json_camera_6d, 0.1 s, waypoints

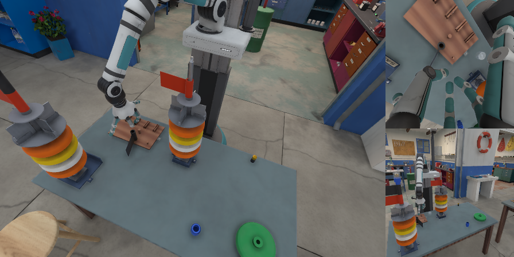R -314 -36 920, 5 51 86, 88 39 -28, 18, tips 0 -17 147, 113 -37 129, 11 14 147, -10 14 147, -110 -36 132. Base. Camera 913, 8 -67 -74
{"arm": {"position": [-0.314, -0.036, 0.920], "rotation": [0.477, -0.765, 0.432, 0.878, 0.389, -0.279], "gripper": 0.018, "thumb": [0.000, -0.017, 0.147], "index": [0.113, -0.037, 0.129], "middle": [0.011, 0.014, 0.147], "ring": [-0.010, 0.014, 0.147], "little": [-0.110, -0.036, 0.132]}, "base": [0.000, 0.000, 0.000]}

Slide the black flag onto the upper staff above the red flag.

{"arm": {"position": [-0.347, 0.016, 0.978], "rotation": [0.229, -0.839, 0.493, 0.973, 0.215, -0.086], "gripper": 0.019, "thumb": [0.000, -0.017, 0.147], "index": [0.113, -0.036, 0.129], "middle": [0.011, 0.013, 0.147], "ring": [-0.010, 0.013, 0.146], "little": [-0.114, -0.037, 0.128]}, "base": [-0.001, -0.001, 0.000]}
